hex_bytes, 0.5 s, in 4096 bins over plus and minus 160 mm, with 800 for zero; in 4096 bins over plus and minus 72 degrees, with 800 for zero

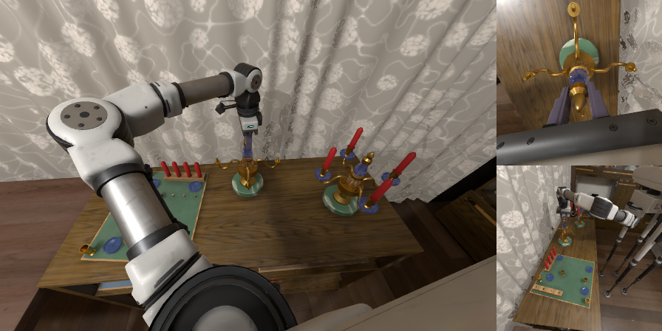R -1 417 505, 1 100 0, -17 0 99, 27. Base. Camera 1445, 0 73 69, 100 0 0

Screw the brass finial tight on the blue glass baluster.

7FE8067FF802803E4CFED800800800
